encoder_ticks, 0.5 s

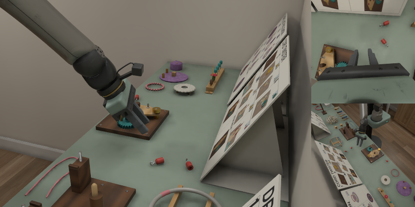R joints 95 30 44 120 92 -19 94, 331 -476 851, 29 -49 -82, -94 -30 -16, 29. Torso joints 413. Camera -370 -765 1260, 85 31 -42, 34 -94 0
3133,2389,2554,3411,3100,1832,3123,29,413

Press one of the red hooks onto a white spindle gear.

3389,2549,2671,3401,2588,1939,3076,29,412
